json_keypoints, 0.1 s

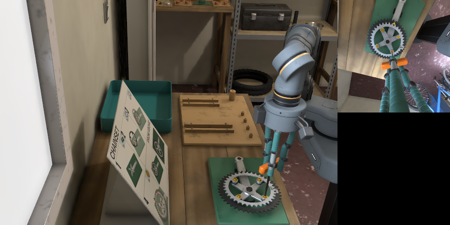R 352 286 168, 1 0 -100, -43 -90 0, 27. Base. Camera 652 1112 799, -2 -87 -49, -100 1 2
{"arm": {"points": [351.1, 286.7, 288.5, 362.1, 307.5, 168.5, 341.9, 265.3, 168.5]}, "base": [0.0, 0.0, 0.000]}

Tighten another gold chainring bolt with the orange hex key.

{"arm": {"points": [351.2, 286.3, 288.5, 356.3, 295.3, 168.5, 347.8, 277.2, 168.5]}, "base": [0.0, -0.2, 0.000]}
